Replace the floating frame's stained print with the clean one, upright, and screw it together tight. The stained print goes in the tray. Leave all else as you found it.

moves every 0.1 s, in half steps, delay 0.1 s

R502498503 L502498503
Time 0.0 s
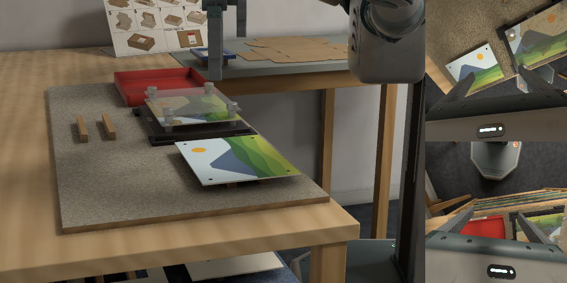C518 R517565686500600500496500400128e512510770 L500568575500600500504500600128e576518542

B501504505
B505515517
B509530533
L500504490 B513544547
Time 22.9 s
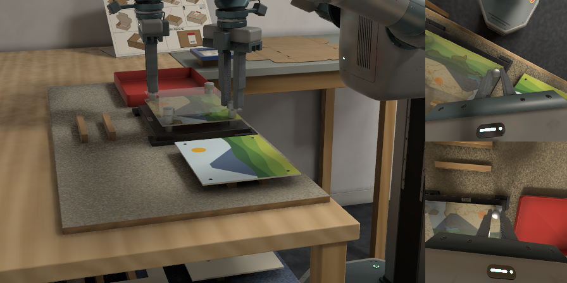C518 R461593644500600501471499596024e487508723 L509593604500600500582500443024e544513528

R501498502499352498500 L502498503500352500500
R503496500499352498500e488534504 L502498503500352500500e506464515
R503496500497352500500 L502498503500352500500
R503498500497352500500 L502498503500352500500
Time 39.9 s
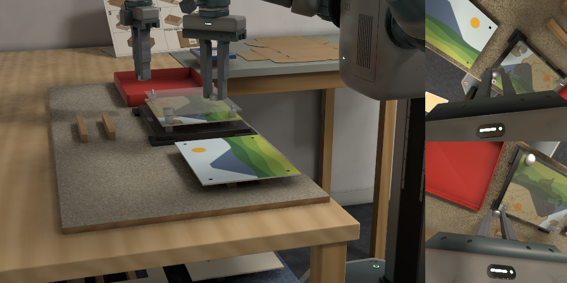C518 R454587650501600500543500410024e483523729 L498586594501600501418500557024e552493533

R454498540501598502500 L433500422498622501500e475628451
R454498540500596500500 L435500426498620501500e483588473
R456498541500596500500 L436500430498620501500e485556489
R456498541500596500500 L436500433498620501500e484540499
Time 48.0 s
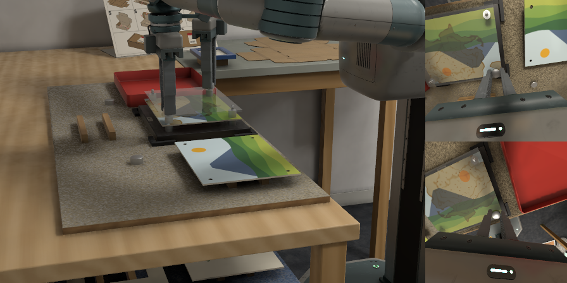C518 R495594653500600500514500599023e494496732 L474594594500600500535500406024e533532534

R503498500499352498500e479546512 L501498502498352501500
R503498500499352498500 L501498502498352501500
R503498500499352498500 L501498502498352501500e501484504
R501498502499352498500 L501498502500352500500
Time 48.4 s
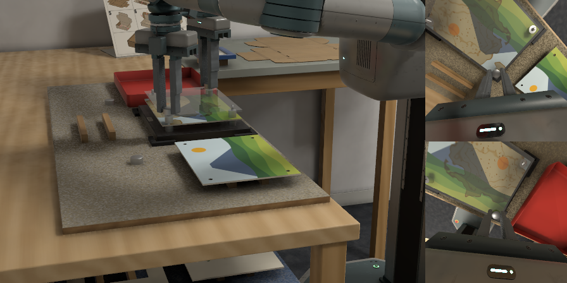C518 R495594653500600500436500577023e491503734 L474594594500600500593500463024e533530534

R501498502499352498500e484540509 L501498502500352500500
R501498502499352498500 L501498502500352500500
R501498502499352498500 L501498502500352500500e502482503
R501498502499352498500 L501498502500352500500
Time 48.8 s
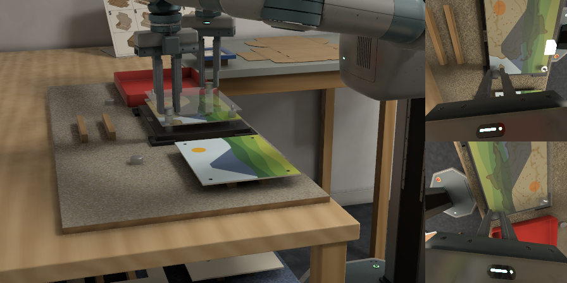C518 R495594653500600500400500505023e489509736 L474594595500600500590500544024e534527534

R501498502499352498500e489534505 L501498502500352500500
R501498502499352498500 L501498502500350500500e500480507
R501498502500352500500 L501498502500350500500
R501498502500352500500 L501498502498352501500
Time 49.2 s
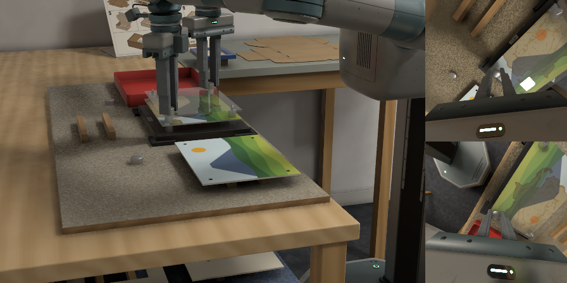C518 R495594653500600500430500429023e487515737 L474594595500600500528500596024e534524535

R501498502500352500500e489532498 L501498502500352500500e500478510
R501498502500350500500 L501498502500352500500
R501498502500350500500 L503498500500352500500
R501498502500352500500e492530499 L503498500499352498500e499476513
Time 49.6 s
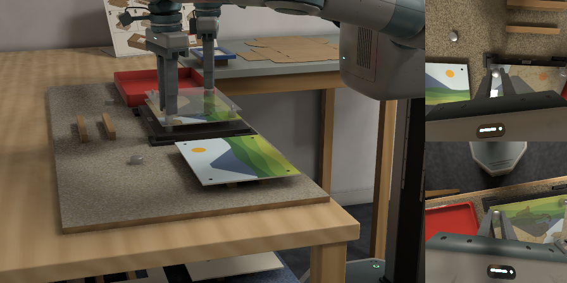C518 R495594653500600500506500400023e485520737 L474594595500600500447500585024e535520535

R501498502500352500500 L503498500499352498500
R501498502498352501500e494526499 L501498502499352498500
R501498502498360501500 L501498502499358498500
R501498502500398500500 L501498502500398500500
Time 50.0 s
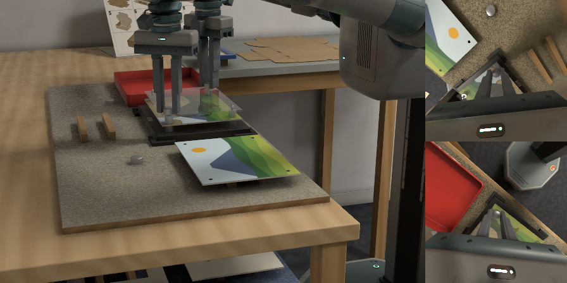C518 R495594653500600500578500437023e484525737 L474594595500600500402500518024e535515536

R501498502500442500500 L501498502500442500500
hold
hold
hold
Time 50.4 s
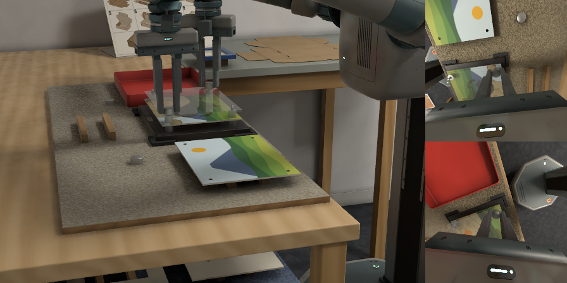C518 R495593653500600500597500477023e483527737 L474594595500600500404500473024e536513537

hold
R501498502500500500510 L501498502500500500510
R501498502500500500509 L501498502500500500508
hold
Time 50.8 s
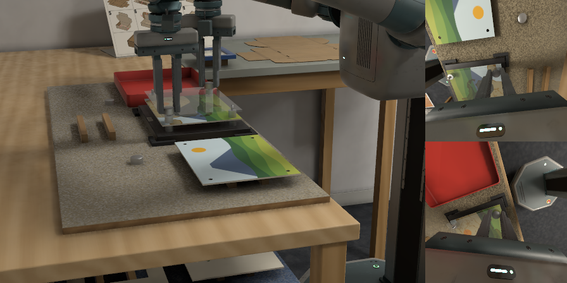C518 R495593653500600500598500478034e483527737 L474594595500600500404500473034e536513537

hold
R503498498500526500500 L503498498500526500500e497504502
R503498498500570500500e503484498 L503498498500570500500
R503498500500612500500 L502498499500612500500
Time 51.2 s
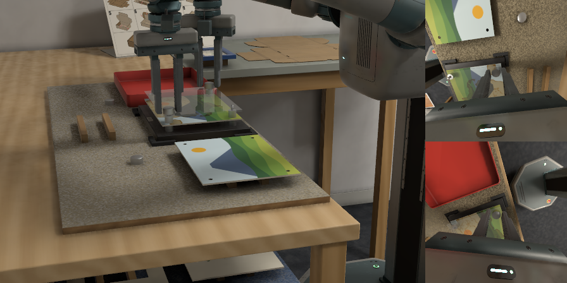C518 R495593653500600500597500475032e484527737 L474594595500600500403500475032e536513537

R503498500500636500500 L503498500500636500500
R503498500500644500500e506476501 L503498500500644500500e492528496
R501498502500646500500 L503498500500646500500
R502498499500648500500 L501498502500648500500
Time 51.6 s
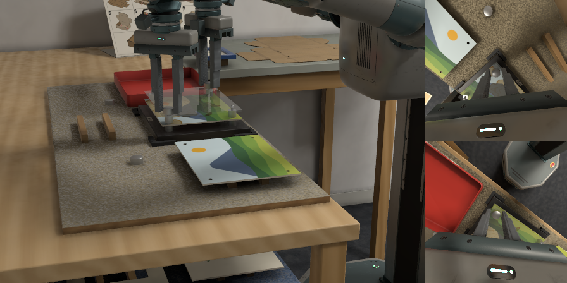C518 R495593653500600500560500420032e484523737 L474594595500600500409500541032e535517536

R503498500500648500500e506474498 L503498500500648500500e493526497
R503498500500648500500 L503500500500648500500
R503498500500648500500 L502498499500648500500
R503498500500648500500e508470497 L503498500500648500500e494524499
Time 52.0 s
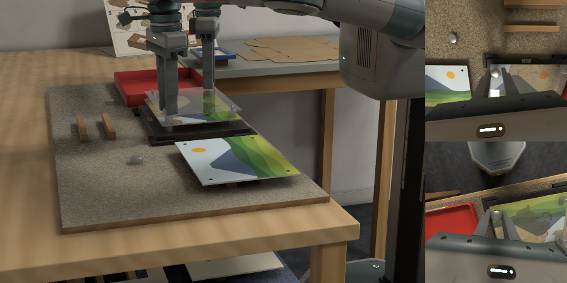C518 R495593653500600500481500402032e486519737 L474593595500600500469500595032e535521535

R502498499500648500500 L501498502500648500500
R500498500500648500500 L501498502500648500500
R503498500500648500500e511468495 L503500500500648500500e494522499
R501498502500648500500 L502498499500648500500
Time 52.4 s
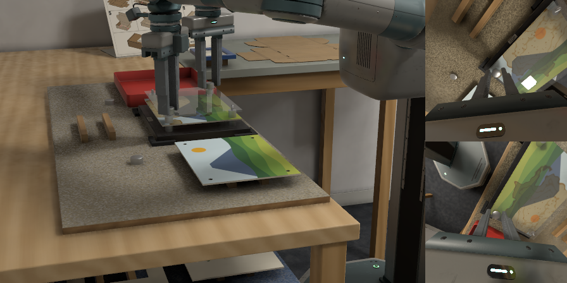C518 R495593653500600500415500448032e487514736 L474593595500600500550500587032e534525535

R503498500500648500500 L502498499500648500500
R503498500500648500500e513466494 L503498500500648500500e496520501
R501498502500648500500 L501498502500648500500
R501498502500648500500 L501498502500648500500
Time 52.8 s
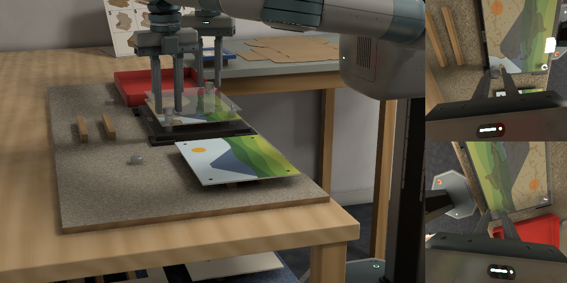C518 R495594653500600500404500528032e489508736 L474594595501600500598499521032e533528534

R501498502501648502500e516462488 L503498500500648500500e496516501
R503498500501648502500 L501498502501648502500
R502498499501648502500 L503498500501648502500
R503498500500648500500e518458485 L503498500500648500500e496516501
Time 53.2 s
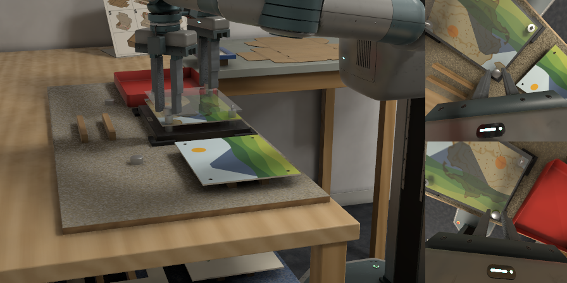C518 R495594653500600500457500590032e492501734 L474593595500600500581500442032e533530534

R502498499500648500500 L503498500500648500500
R503498500500624500500 L501500502500624500500
R503498500500580500500 L501500502500580500500
R501498502
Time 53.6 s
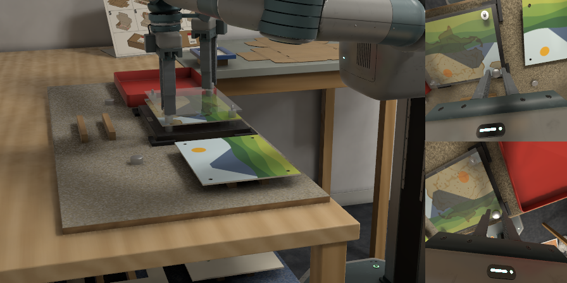C518 R495594653500600500536500593032e495494732 L474594595500600500514500401032e533533534

hold
R501498502500502500485 L503498500500502500485
hold
hold
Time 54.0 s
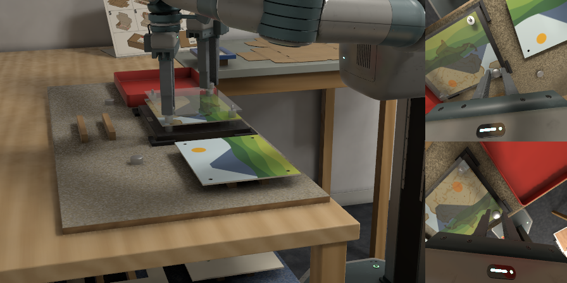C518 R495593653500600500551500586031e496493732 L474594595500600500497500400024e532534534

hold
R503498500500474500500 L503498500500474500500e500494503
R503498500500430500493 L503498500500430500504
R503498500500390500504e481536508 L503498500500390500500
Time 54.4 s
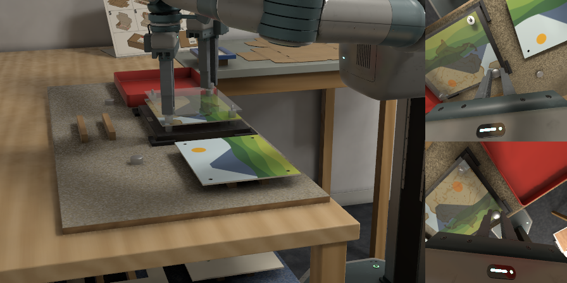C518 R495593653500600500548500588024e496493732 L474594595500600500500500400024e532533534

R503498500500366500500 L503498500500366500500
R503498500500356500500 L503498500500356500500e501488502
R503498500500352500500 L503498500500352500500
R503498500500352500500e480544509 L503498500498352501500
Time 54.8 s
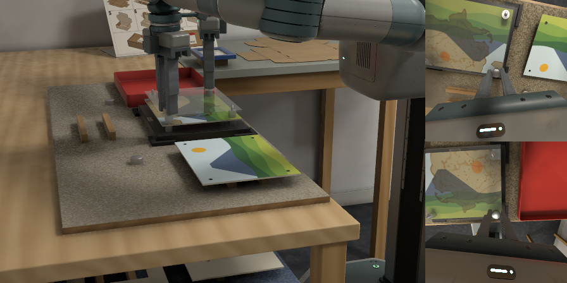C518 R495593653500600500483500599024e493499734 L474594594500600500562500422024e533531534

R503498500500352500500 L501498502498352501500
R503498500499352498500e484540509 L501498502498352501500e499482506
R503498500499352498500 L501498502500352500500
R503498500499352498500 L501498502500352500500
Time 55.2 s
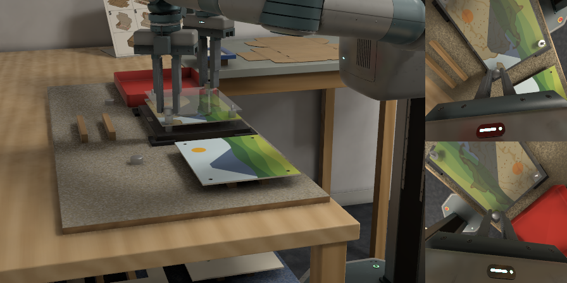C518 R495593653500600500416500554024e490506735 L474594594500600500600500493024e533529534

R503498500499352498500e485540506 L501498502500352500500e501482504
R501498502499352498500 L501498502500352500500
R501498502499352498500 L501498502498350501500
R501498502500352500500e490536502 L501498502498350501500e500482507
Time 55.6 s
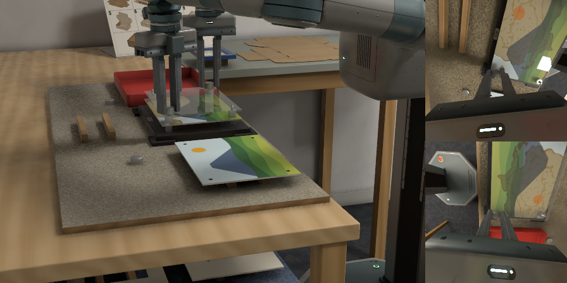C518 R495593653500600500404500473024e488512736 L474594594500600500572500569024e534526534

R501498502500352500500 L501498502498352501500
R501498502500352500500e492530499 L501498502498352501500e502478506
R501498502500352500500 L500498500498352501500
R501498502500352500500 L500498500498352501500e501476509
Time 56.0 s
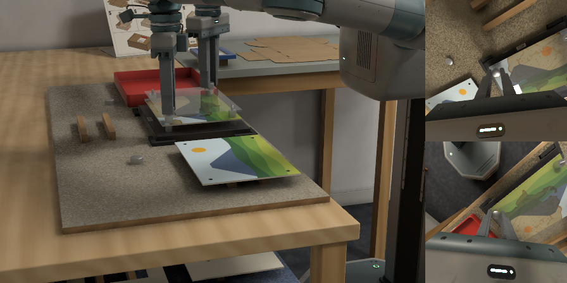C518 R495593653500600500455500411024e486517737 L474593595500600500496500600024e534522535

R501498502500352500500e492530499 L500498500500352500500
R501498502500352500500 L500498500500352500500
R501498502500352500500 L500498500498352501500
R501498502500350500500e493528500 L500498500498350501500e501474512
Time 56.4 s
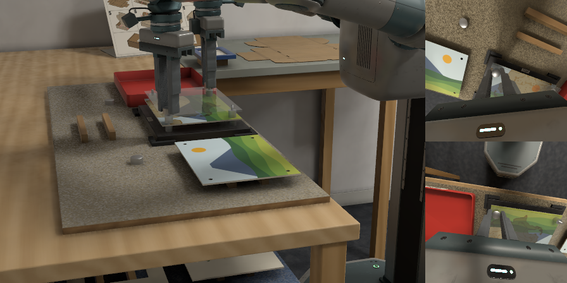C518 R495593653500600500536500407024e485522737 L474593595500600500424500565024e535518536

R501498502500350500500 L502498499498350501500
R501498502500376500500 L502498499498376501500
R501498502500422500500 L502498499500422500500
hold
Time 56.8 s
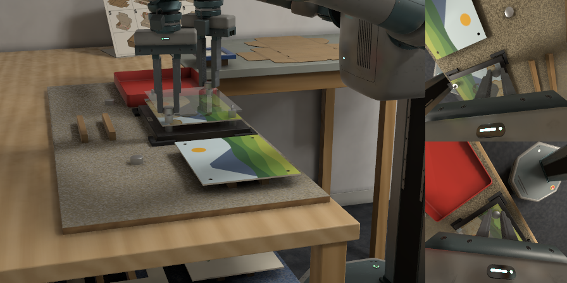C518 R495593653500600500593500462024e484526737 L474593595500600500401500488024e536514537

R501498502500488500500 L502498499500488500500
hold
hold
R501498502500500500510 L502498499500500500510
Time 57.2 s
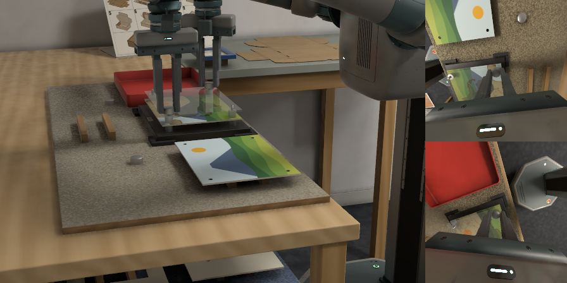C518 R495593653500600500597500478024e483528737 L474593595500600500404500473024e536513537

R501498502500500500508 L502498499500500500508
hold
hold
R504498499500508500500 L504498502498508501500
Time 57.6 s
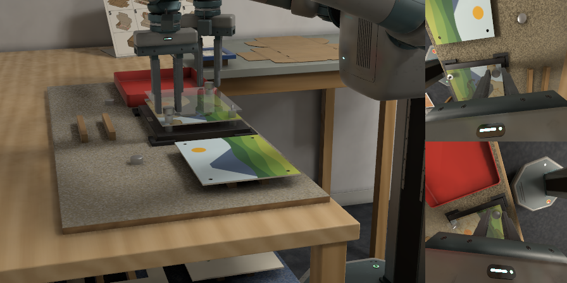C518 R495593653500600500598500478032e483528737 L474593594500600500404500472032e536513537

R503498500500548500500e502490499 L503498500498546501500
R503498500500592500500 L501498502500592500500
R503498500500626500500 L503498500500626500500e494526495
R503500500500642500500e506476501 L503498500500642500500
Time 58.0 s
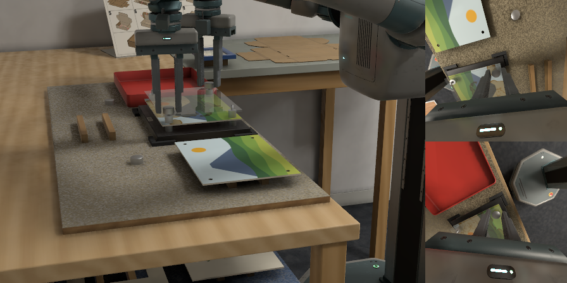C518 R495593653500600500591500458032e484526737 L474593595500600500400500493032e535514537

R502498499500646500500 L503498500500646500500
R503498500500648500500 L503498500500648500500
R502498499500648500500e506472498 L501498502500648500500e493526500
R501498502500648500500 L502500499500648500500
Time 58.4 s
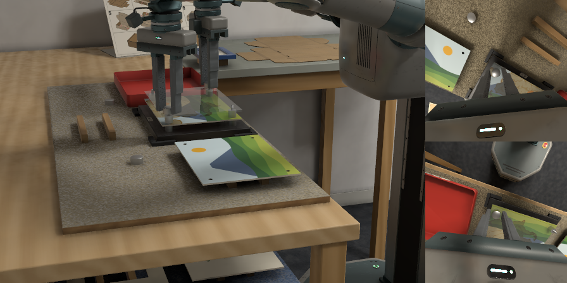C518 R495593653500600500533500406032e485522737 L474593595500600500426500567032e535519535

R501498502500648500500 L501498502500648500500
R503498500500648500500e508472497 L503498500500648500500e493524500
R503498500500648500500 L503498500500648500500
R502498499500648500500 L502498499500648500500
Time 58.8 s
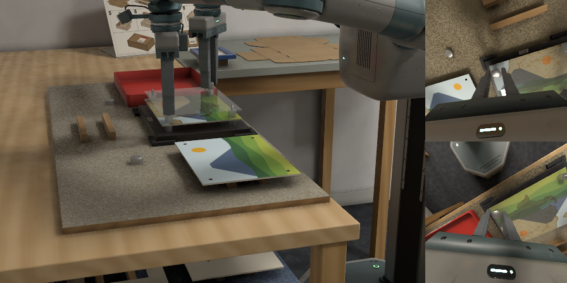C518 R495593653500600500452500412032e486517737 L474593595500600500500500600032e534523535

R503498500500648500500e509468496 L503498500500648500500e494522502
R502498499500648500500 L501498502500648500500
R501498502500648500500 L501498502498648501500
R501498502500648500500e513466494 L503498500498648501500e494520502
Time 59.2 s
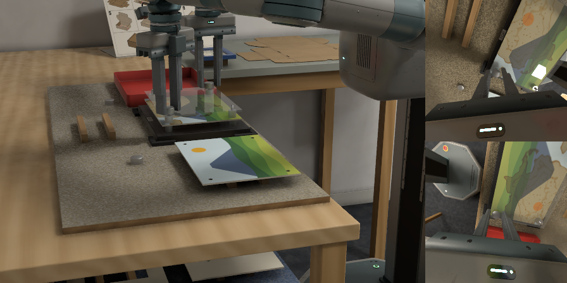C518 R495593653500600500403500477032e488512736 L474593595500600500574499567032e534526534

R501498502500648500500 L503500500500648500500
R503498500500648500500 L503498500500648500500e496516501
R503498500500648500500 L502498499500648500500
R503498500501648502500e515460487 L500498500500648500500
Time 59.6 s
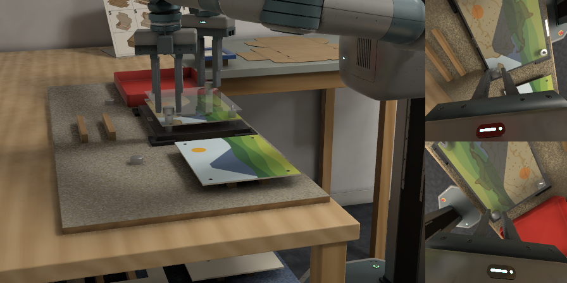C518 R495593653500600500418501557032e490506736 L474593595500600500599500490032e533529534

R503498500501648502500 L501498502500648500500
R503498500500648500500e520456483 L503498500500648500500e496514501
R501498502500648500500 L503498500500648500500
R501498502500648500500 L503498500500648500500
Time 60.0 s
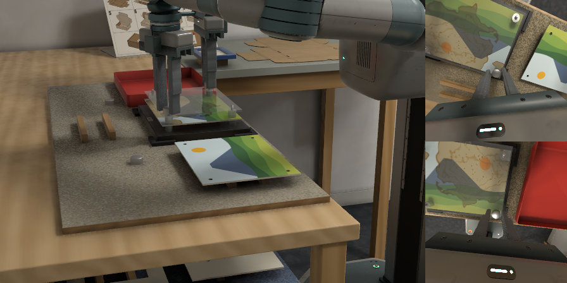C518 R496593653500600500487500599032e493499734 L474593595500600500559500419032e533531534

R503498500500648500500 L501498502500648500500e497518500
R502498499500642500500 L501498502500642500500
R502498499500602500500 L503498500500602500500
R503498500500558500500 L503500500500558500500
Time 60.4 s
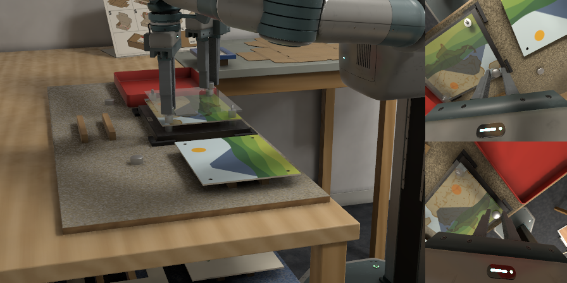C518 R495593653500600500564500577032e496492731 L474593595500600500481500402032e532534534

R501498502
R501498502500506500485 L501498502500506500485
hold
hold
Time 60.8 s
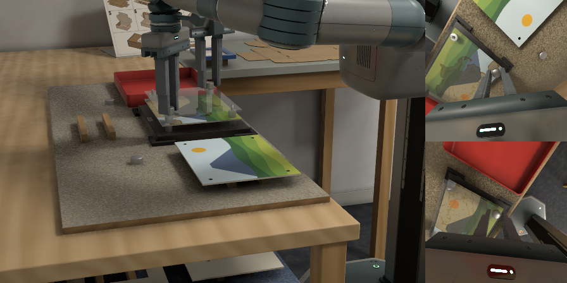C518 R495593653500600500581500558024e498489730 L474593594500600500457500410024e532535534

hold
R503498500500492500500 L501498502500492500500
R503498500500454500504e491516501 L501498502500454500504e500492503
R503498500500408500500 L501496502500408500500
R503498500500374500500 L501496502500374500500
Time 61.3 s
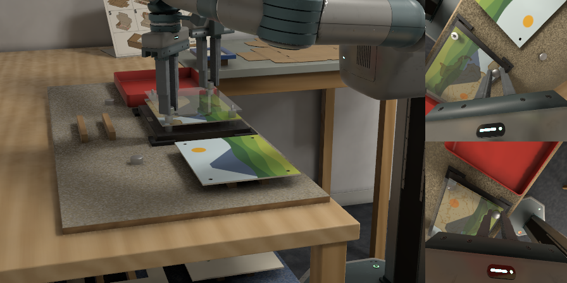C518 R495593653500600500577500563024e497490730 L474593595500600500463500407024e532534534

R503498500500358500500 L501496502500358500500e501488502
R501498502500354500500 L501496502501354502500
R503498500500352500500e478548513 L501496502500352503500
R503498500500352500500 L501496502498352501500e503488500
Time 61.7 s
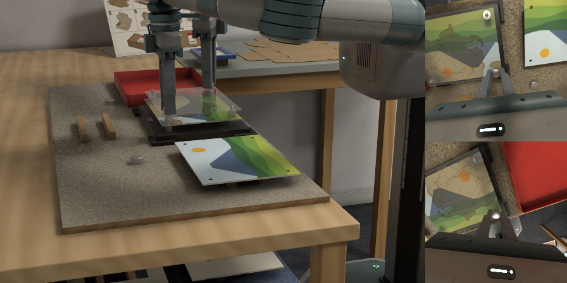C518 R495593653500600500514500599024e494497733 L474593595501600500535500406024e533532534

R503498500500352500500 L503496500498352501500
R503498500499352498500 L501496502500352500500e501482504
R501498502499352498500e483544510 L501496502500352500500
R501498502499352498500 L501496502500352500500
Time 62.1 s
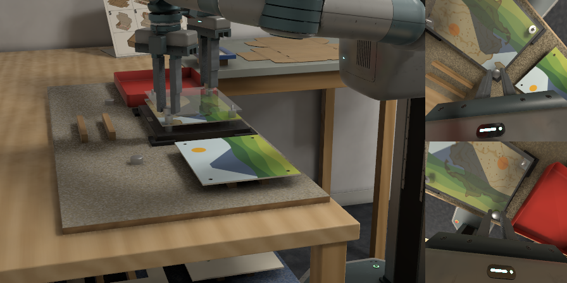C518 R495593653500600500436500577024e491504735 L474593595500600500593500463024e533530534

R501498502500352500500 L503496500500352500500
R503498500500352500500e486540505 L503496500500352500500e498484504
R503498500500352500500 L503496500500352500500
R503498500499352498500e488536504 L503496500500352500500
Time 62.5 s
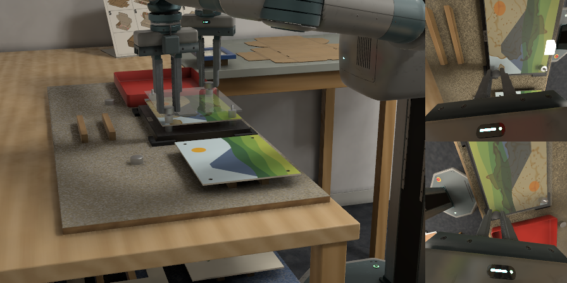C518 R495593653500600500400500504024e488510736 L474593595500600500590500544024e534527534

R503498500499352498500 L503496500500352500500
R501498502500352500500 L501496502500352500500e499480508
R501498502500352500500 L501496502500350500500
R501498502500352500500e490532500 L501496502500350500500
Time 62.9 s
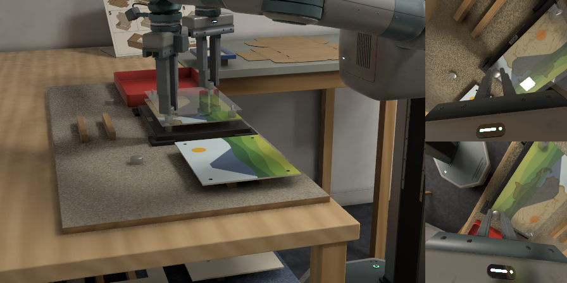C518 R495593653500600500430500429024e487516737 L474593595500600500528500596024e534524534

R503498500500352500500 L503496500500352500500
R503498500500352500500 L503496500500352500500e500476510
R503498500500350500500e492530499 L503498500499352498500
R503498500500350500500 L503496500499352498500
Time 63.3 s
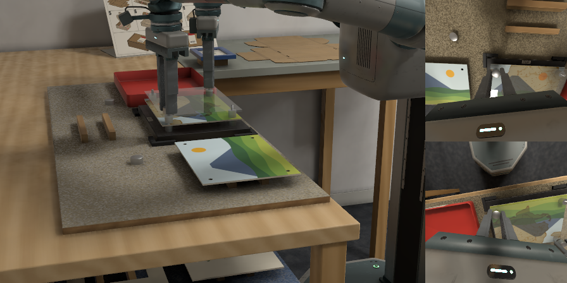C518 R495593653500600500505500400024e485521737 L474593595500600500447500585024e535520535

R501498502500352500500 L503496500500352500500
R501498502500352500500e494528499 L503496500500352500500e499476513
R501498502500360500500 L503496500498358501500
R501498502500398500500 L501496502498398501500
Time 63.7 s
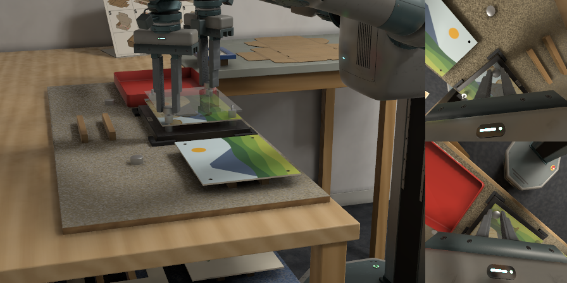C518 R495593653500600500578500437024e484525737 L474593595500600500402500518024e535516536

R501498502500442500500 L501498502500442500500
L501498502500478500500
hold
hold
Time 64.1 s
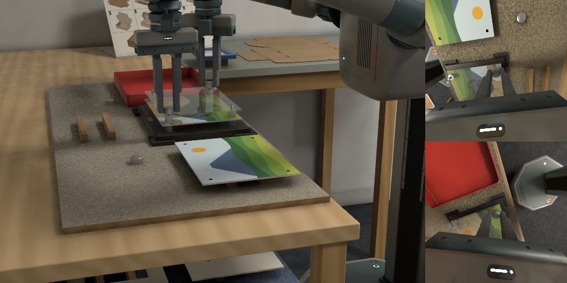C518 R495593653500600500597500477024e483528737 L474593595500600500404500473024e536513537

hold
R501498502500500500510 L503498500500500500510
R501498502500500500508 L503498500500500500508
hold
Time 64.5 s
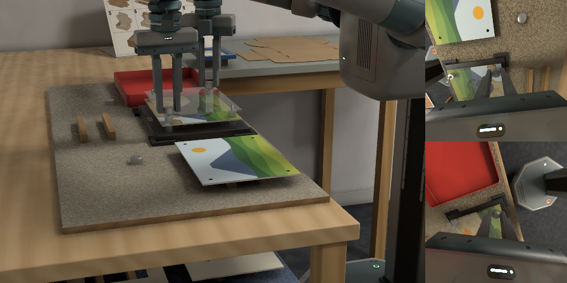C518 R495593653500600500598500478032e483528737 L474593595500600500404500473034e536513537

hold
R504498499500526500500 L502498499500526500500
R503498500500570500500e503488500 L502498499500570500500e494514499
R503498500500612500500 L501498502500610500500
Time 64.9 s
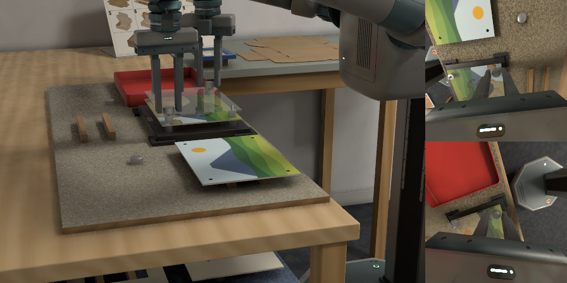C518 R495593653500600500597500475032e483527737 L474593595500600500403500475032e536514537

R503498500500636500500 L501498502500634500500
R503498500500644500500e506474501 L501498502500644500500e494528495
R502498499500646500500 L503498500500648500500
R502498499500648500500 L503496500500648500500
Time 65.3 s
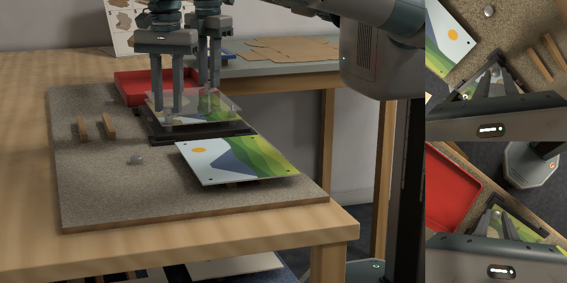C518 R495593653500600500560500420032e484524737 L474593595500600500409500541032e535517536

R503498500500648500500e507472500 L503498500500648500500e493528497
R503498500500648500500 L502500499500648500500
R501498502500648500500 L502498499500648500500
R503498500500648500500e508470497 L503498500500648500500e494524499
